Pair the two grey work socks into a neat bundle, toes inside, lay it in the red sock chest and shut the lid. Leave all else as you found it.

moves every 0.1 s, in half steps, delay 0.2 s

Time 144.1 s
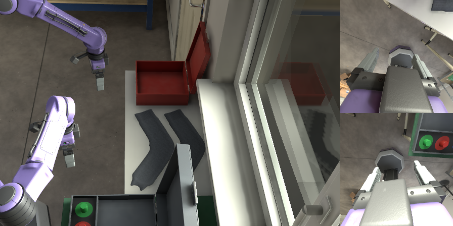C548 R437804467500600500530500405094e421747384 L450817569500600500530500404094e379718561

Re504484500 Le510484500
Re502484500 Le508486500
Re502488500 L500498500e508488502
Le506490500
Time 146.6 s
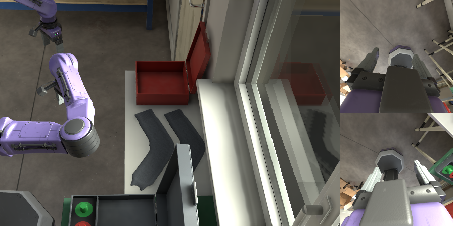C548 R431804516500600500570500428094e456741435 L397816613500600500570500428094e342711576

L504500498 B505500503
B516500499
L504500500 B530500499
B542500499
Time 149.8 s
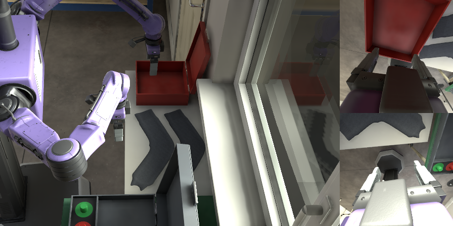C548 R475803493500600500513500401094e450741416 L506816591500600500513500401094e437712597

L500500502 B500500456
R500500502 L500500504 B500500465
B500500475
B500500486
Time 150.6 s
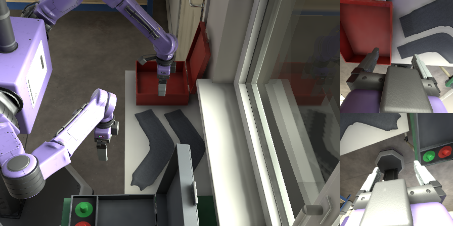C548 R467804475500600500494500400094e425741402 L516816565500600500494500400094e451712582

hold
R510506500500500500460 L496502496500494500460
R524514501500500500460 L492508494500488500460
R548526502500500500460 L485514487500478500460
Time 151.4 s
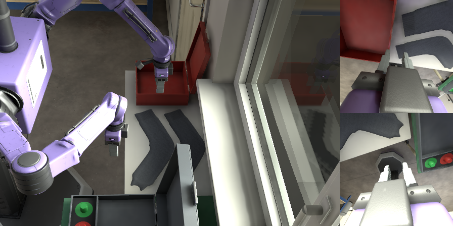C548 R477809475500600500494500400036e430742405 L513819563500600500510500400036e450711580

R592550502e546524540 L471530475500456500500
R592550502500502498500e546532542 L473530477500456500500
R592550502 L475532477500456500500
R592550504 L477534477500458500500
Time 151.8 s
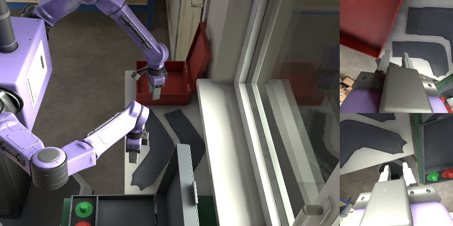C548 R494818475499600500494500400036e439746412 L508824559500600500537500407036e449711573

R592552504 L479536477500458500500
R590552504e542540560 L481536479498458500500e505516478
R590552504e539544564 L485538479498458500500e508520488
R590552504e537548572 L489540482500462500500e514524495
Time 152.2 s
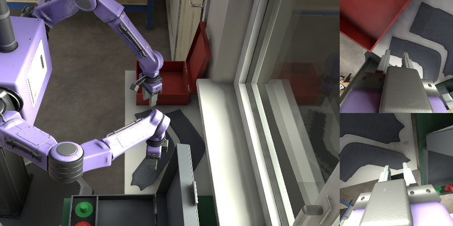C548 R511827476499600500493500400036e448752422 L503831554500600501561500421036e449713566

R588552504 L497542484500466500500e518528497
R582548503 L504540490500478500500
R572544505 L510534494
R554532504 L510524498
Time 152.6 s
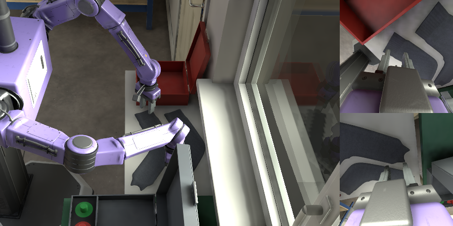C548 R527837476499600500494500400036e455761435 L502838551500600500578500438036e451717564

R534520503 L506514498
R516508501 L504506500
hold
R502500498 L500500500
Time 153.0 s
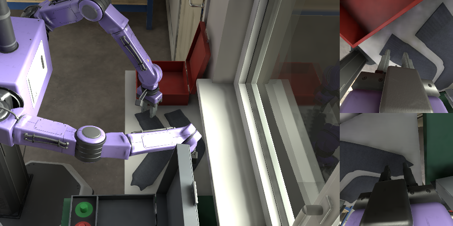C548 R536843476499600500493500400036e459767449 L503843551500600500580500439036e453721563

hold
hold
R496500498500508500500 L514500503500506500500
R490500494500516500500 L532500503500514500500
R486504489500526500500 L554500506500526500500
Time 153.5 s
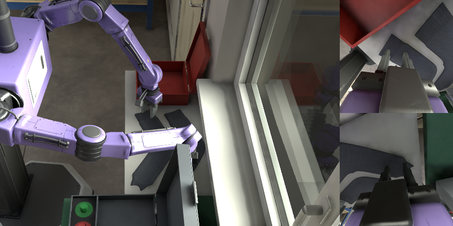C548 R536843476500600500493500400036e459768451 L504843551500600500579500439036e454722563

R482508489500532500500 L570500509500532500500
R483512487500538500500 L580500511500536500500
R482516489500540500500 L582500511500538500500
R486518489500540500500e495506482 L582504509500538500500
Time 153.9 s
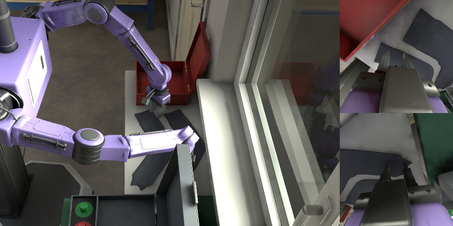C548 R534844474500600500476500403036e458767446 L514843552500600500568500427036e457726566

R490522494500536502500 L578508509500536498500
R494522496500526502500 L564524507500524498500
R496522498500514500500 L544536506500514498500
R498516500 L524538505
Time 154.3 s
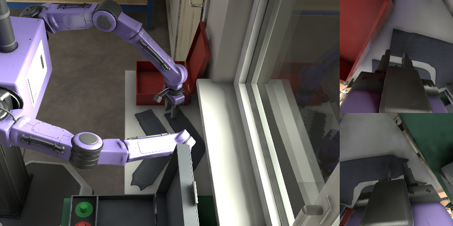C548 R532847473500600500453500412036e457767443 L529844553500600500549500413036e463738571

R498510498 L510528502
R498508500 L504518500
R498510500 L500512498
R500510500 L500510498
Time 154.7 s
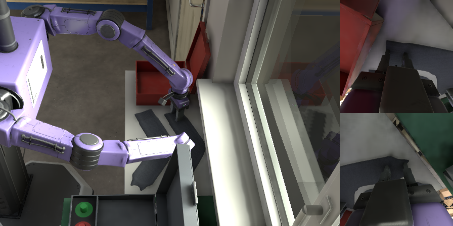C548 R531850473500600500450500413036e457768443 L533850554500600500546500411036e466748572

hold
hold
R504506506 L502506492
R508504512500500502490 L506504488500500502490
R509504516500500502490 L509502482
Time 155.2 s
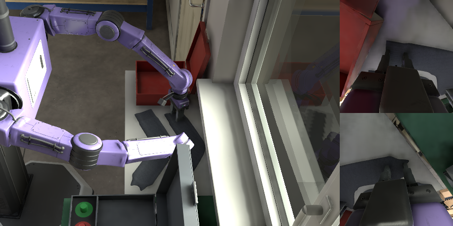C548 R531850473501600500450501413036e457768443 L533850554501600500546500411036e466749571

R509504516500500502490 L509502482498500500490
R507502514500500500490 L507502484498500500490
R506502510500500500490 L504502490500500500492
R504502504500500500492 L502502494500500500492
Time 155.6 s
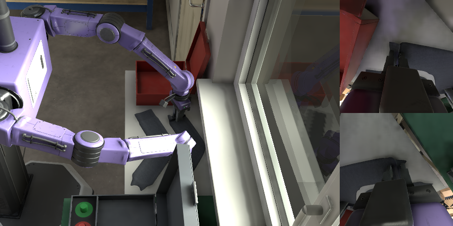C548 R532850475500600500450500414024e458769447 L535850552500600500546500411016e466751570

R500500502500500500493 L500498498
R498490500 L498488498500498500495
R496480500500500500495 L496480500
R496474500 L496474500
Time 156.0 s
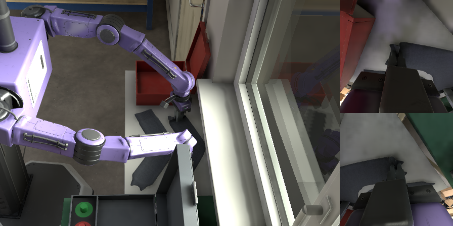C548 R533850476500600500450500414005e458769448 L535850550500600500546500411006e466752570

R496474500 L496474500
R498484500
L500492500
L500500500
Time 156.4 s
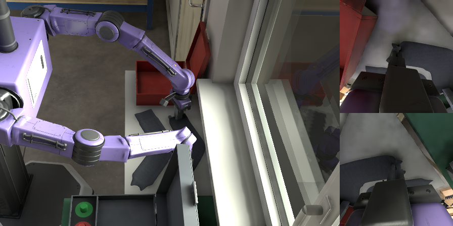C548 R532846476500600500450500414003e458766446 L534846550500600500546500411004e465747570

hold
hold
R494482500 L494484500
R486464499e495478472 L488464500
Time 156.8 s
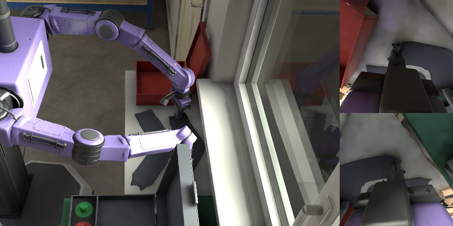C548 R533845476500600500450500414003e458766445 L534845550500600500546500411004e465747570

R476438497e492464456 L478438499
R466426497e488456447 L466424497
R452422496e480450441 L450422496
R438434495500498502500e473450437 L436434495
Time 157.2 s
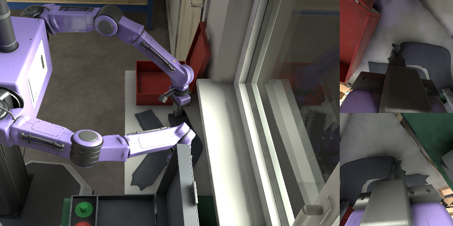C548 R530840476500600500450500414003e457762441 L533840550500600500546500411004e464740570

R424464495e469464435 L422464495
R416496495e466478439 L416496495
R418532495e470500447 L418530495
R426556495 L428554495
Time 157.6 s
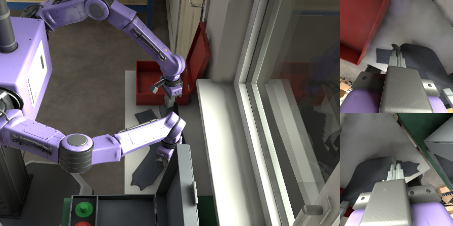C548 R520828475501600500450501413003e452753429 L522828550501600500546500411004e457723570

R440572496 L440570496
R452576496 L452576496
R464570499e494528490 L464570499
R474560499e498528494 L474560499
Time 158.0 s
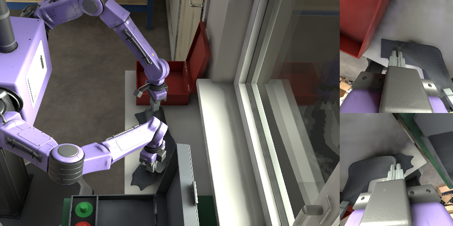C548 R506836475500600500450500413003e447754421 L508836549500600501546500411004e454720567

R486542499e500522498 L486542499e508518494
R492528500e500514500 L492528500e512516502
R496514496 L496514504e508506506
R494506494500500500515 L494506508498500500514e504502508
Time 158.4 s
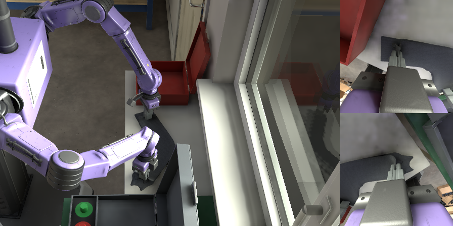C548 R501848474500600500450500413003e447759420 L503847548500600500546500411004e456725565

R492500488 L493500514
R491498486500500500534 L493498516500500500522
R493498486 L493498514
R494496490 L494494510500500500500
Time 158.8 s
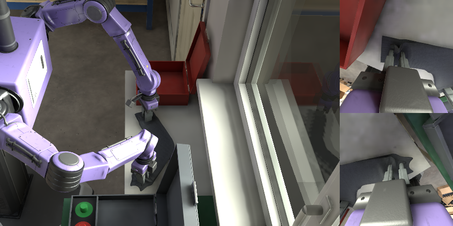C548 R500849473500600500450500413018e446760419 L502849550500600500546500411018e457725567

R496486494504500496500 L496486506494500498500
R498478498508500494500 L500480502490500496500
R500480500 L500482500492500496500
R500490502504500498500
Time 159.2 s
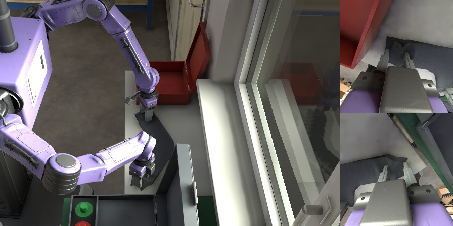C548 R499848471500600501450501413040e444759416 L501848552500600499546499411040e456723568

hold
hold
hold
R504514504 L500492500
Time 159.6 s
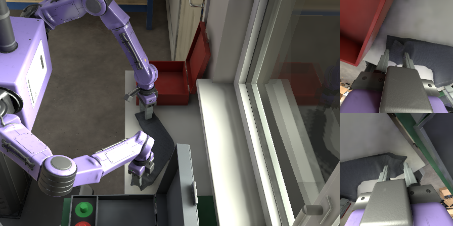C548 R499846471503600504450505413040e442758414 L501846552502600496546495411040e456721571

R508526508500498500500 L500480500
R506528508 L500462500
R504518504 L500448500
R504508506 L500438502
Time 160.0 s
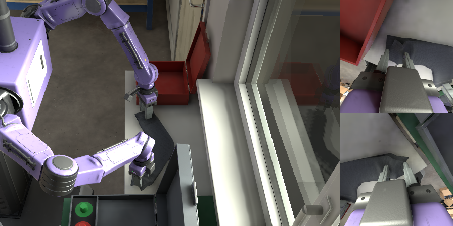C548 R500848472503600505451505413040e443759416 L501844552502600496546495412040e455720571

R506506512500500500490 L498434504
R509506516500500500490e510510512 L500436512
R509504518500500500490 L501444524
R507504514500500500490 L500456542
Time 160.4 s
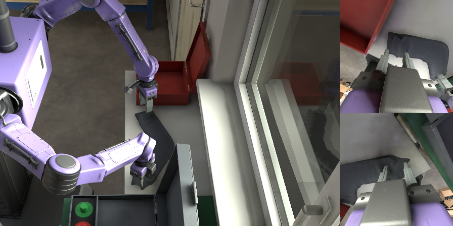C548 R500850473503600504451505413038e445760417 L501834552503600496546495411040e451713573

R506504512500500500490 L498470556
R504502506500500500490 L497486564
R502500504500500500491 L497496566
R502492504500500500495 L497502562
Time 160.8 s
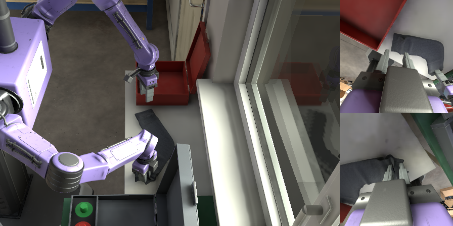C548 R502850476503600504451505413019e446761419 L500825559503600495546495412040e446707578

R504480508500500500495 L498504554
R504474508 L498504540
R504476508 L499502526
R502486506 L499500514
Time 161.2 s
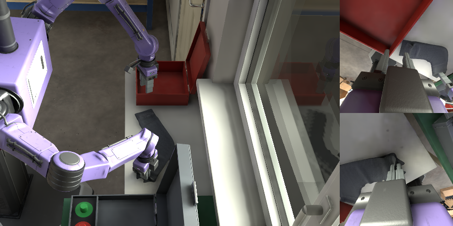C548 R503848477503600504451505413005e447760420 L500824570502600495546495412040e445706585

R502492502502500500490
hold
hold
hold
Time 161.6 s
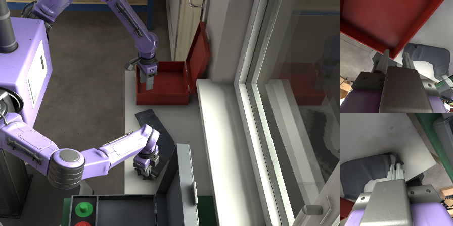C548 R503845478503600504451505413004e447758420 L500825574502600495546495412040e445706587

R506486512
R513470525e511492516
R524448541498490498500e517486527
R528438555498478496500
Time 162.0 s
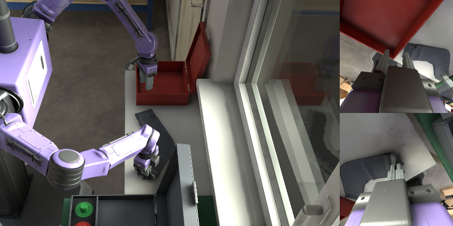C548 R503845478503600505451506413004e447758420 L500825574502600496546495412040e445706587

R533438571496470494500
R533450581496468492500
R532476591498468492500e533502571
R526502595498468492500e531518575
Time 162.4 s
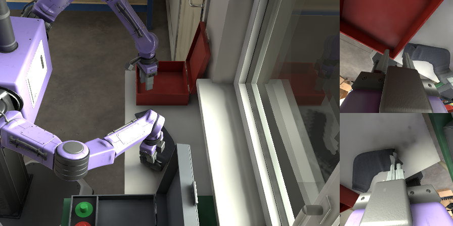C548 R508834488504600504461506408004e451755427 L500825573502600496546495412040e446706587

R518534589498468492500e525534569
R511556577498470490500
R506570560500478492500
R502570546500486496500
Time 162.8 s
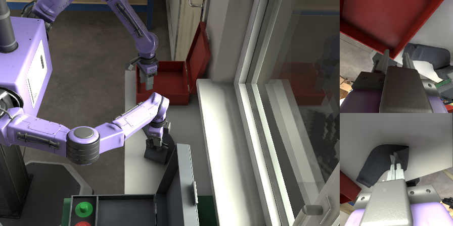C548 R514833505508600503481505402004e457757441 L500825574502600496546495412040e445706587

R501556530
R499538516
R500518506
hold
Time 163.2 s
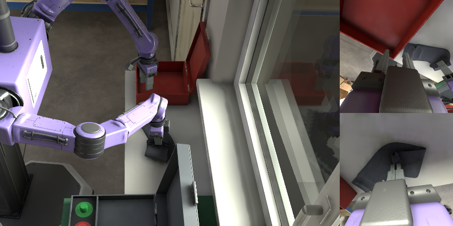C548 R515845514510599504491505400004e459763450 L500825574502600496546495412040e445706587

R500502500
hold
L500500500
R500500500500500500520
R498496498e496504490
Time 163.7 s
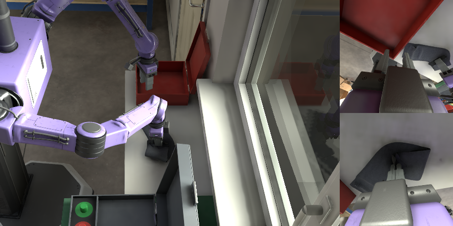C548 R515847515511599504491505400004e459765451 L500825574502600496546495412040e445706587

R498490492
R499484482
R497476472
R490456454500506502500
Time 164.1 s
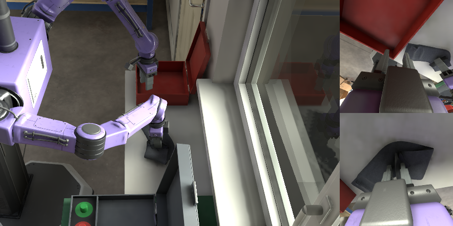C548 R514846514511599504492505400024e459765450 L500825574502600496546495412040e445706587

R483438435500514504500 L500500496
R469432415500520506500e473450415 L501500484
R458436398498522506500e462456402 L501500468
R449444388498522506500e452462398 L502500446
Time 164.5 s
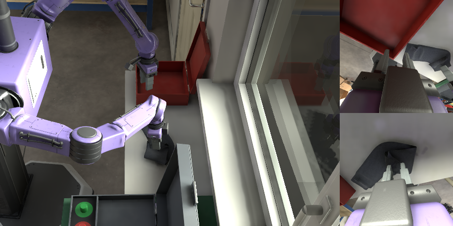C548 R512838505510599504486505401024e458759442 L500825573502600495546495412040e445706587

R445452386498524508500e442464400 L503502430
R443458386500524508500e436472405 L503514424
R441460385500524508500e428478409 L503528428
R441460385498522508500e421480415 L502548444
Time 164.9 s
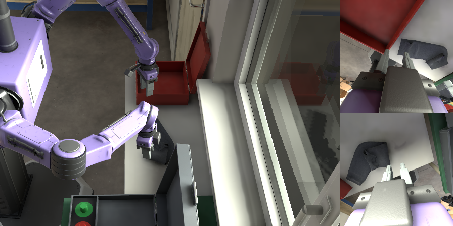C548 R503828485507600502472504404024e449752424 L501825563502600496546495411040e446707581

R441460387498522508500e417486423 L502562460
R446462396498520508500 L501568480
R454468408498518508500 L500564492
R465476433498514506500 L500548500
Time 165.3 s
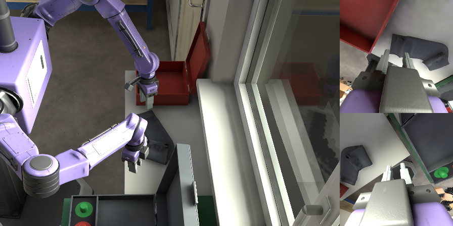C548 R492820464503600501459502409024e434748407 L501834553502600496546495412040e450712574

R476484457498510504500 L500532500
R489492478
hold
R498500498500500502500
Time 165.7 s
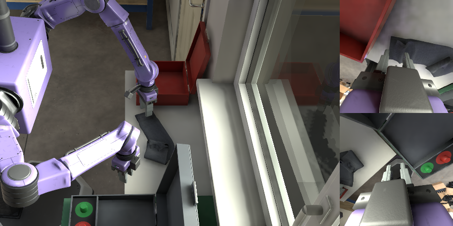C548 R486816453501600500451501413024e423747399 L501843553502600496546495412040e454719572

L500500500
hold
L500504500
L502524494500502500500
L504544490500506500500
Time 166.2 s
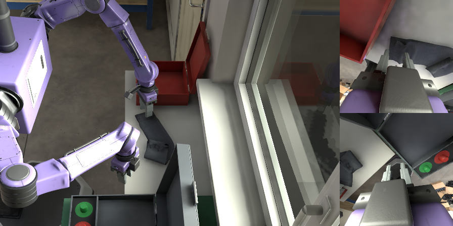C548 R485816452500600500451500413024e422747399 L501843553502600496546495412040e455719571

L504542490
L504526494
L504510492
L504504488500500500487
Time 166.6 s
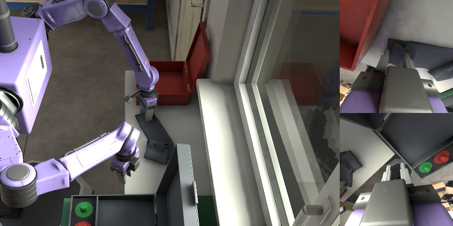C548 R485816452500600500451500413024e422747399 L501849551502600496544495410040e457724570

L509504482
L511504480498500500460
L507502484
L504502490
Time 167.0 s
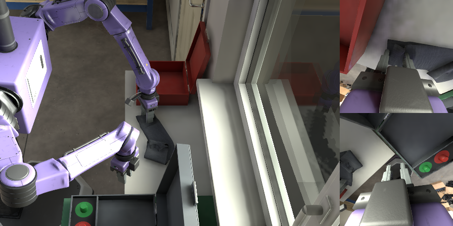C548 R485816452500600500451500413024e422747399 L503850549502600496544495410040e458725569

L502502496500500500500
L500500498
L502490494
L504480492
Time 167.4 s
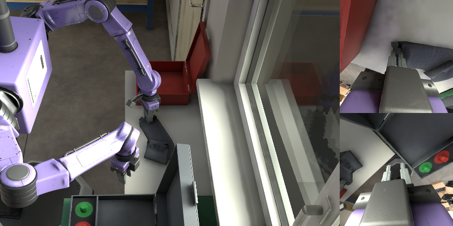C548 R485816452500600500451500413024e422747399 L504850547502600495544495410007e458726568

L504474490
L502476492
L502484494
hold
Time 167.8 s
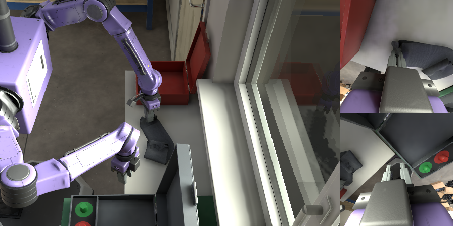C548 R485816452500600500451500413024e422747399 L504847546502600495544495410007e457724567

hold
hold
hold
L504484492
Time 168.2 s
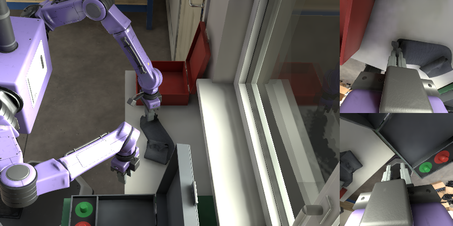C548 R485816452500600500451500413024e422747399 L505845545502600495544495410007e456723567

L509468480500502498500
L517446467500510498500
L522432455498518496500
L528424445498524494500
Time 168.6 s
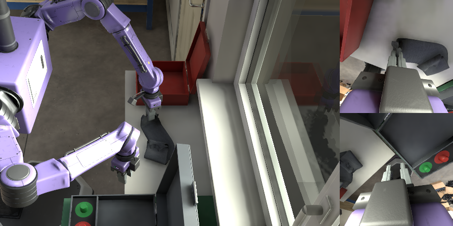C548 R485816452500600500451500413024e422747399 L506841543503600495543495410007e455722567

L527428439498528494500
L527442429500530492500
L525462417498530492500e501512482
L522490409498530492500e515532483
